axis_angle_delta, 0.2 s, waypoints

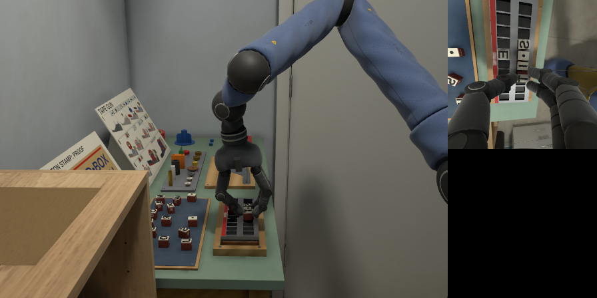R 502 -501 79, -18 -3 -98, -91 38 16, 17, tips 0 -20 176, 15 19 178, -15 19 178. Base. Camera 875 383 523, -32 -90 -29, -94 34 -1

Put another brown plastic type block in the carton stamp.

position: 0.1 0.0 -0.6; rotation: 0.36 -0.83 -0.44 0.1; gripper: 0.4; thumb: 0.0 0.6 -0.3; index: 0.0 -0.5 -0.1; middle: 0.0 -0.5 -0.1
base: 0.0 0.1 0.0
